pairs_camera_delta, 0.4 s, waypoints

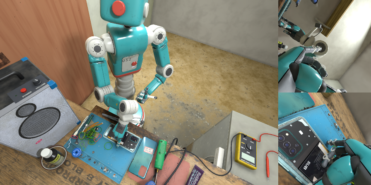R -78 201 636, -7 58 81, -44 71 -54, 59, tips 10 -16 78, 15 77 79, 3 29 74, -7 28 71, -13 25 40. L 28 8 683, 15 -55 -82, 35 -75 56, 50, tips 10 8 79, 15 -81 77, 4 -25 69, -7 -26 70, -16 -51 72. Camera 651, 7 -58 -81

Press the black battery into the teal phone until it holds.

R: position x=-1 y=+4 z=+6 rotation rx=+0.0 ry=+0.0 rz=+0.1 grip=+1 index index_x=+0 index_y=+1 index_z=+0 middle middle_x=+0 middle_y=+2 middle_z=+4 ring ring_x=-1 ring_y=+2 ring_z=+4 little little_x=+0 little_y=+0 little_z=+0 | L: position x=+0 y=+0 z=+0 grip=-1 thumb thumb_x=+0 thumb_y=+0 thumb_z=+0 index index_x=+0 index_y=-1 index_z=-1 middle middle_x=+0 middle_y=+0 middle_z=+0 ring ring_x=+0 ring_y=+1 ring_z=-1 little little_x=+0 little_y=+0 little_z=+0
